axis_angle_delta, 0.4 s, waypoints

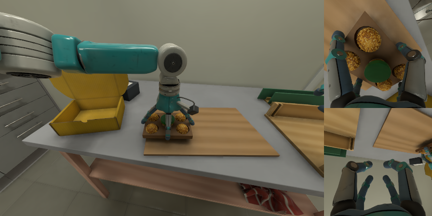R 489 -289 189, 63 44 -64, -4 84 54, 38, tips 0 -26 123, 25 0 123, 0 26 123, -26 0 123. L 438 90 49, -1 0 -100, -97 -26 1, 109, tips 0 58 124, 87 0 115, 0 -65 123, -87 0 115. Base. Head 17 35. Camera 160 26 320, 78 24 -58, 30 -96 0

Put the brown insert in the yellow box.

right position: 0.0 0.0 0.0; gripper: 3.8; thumb: 0.0 0.0 0.0; index: -0.1 0.0 -0.1; middle: 0.0 0.0 0.0; ring: 0.0 0.0 -0.1
left position: -0.6 8.5 4.4; rotation: -0.06 0.16 0.98 2.9; gripper: 9.5; thumb: 0.0 -1.5 0.1; index: 0.0 0.0 0.0; middle: 0.0 1.7 0.2; ring: 0.0 0.0 0.0
base: 0.0 0.0 0.0
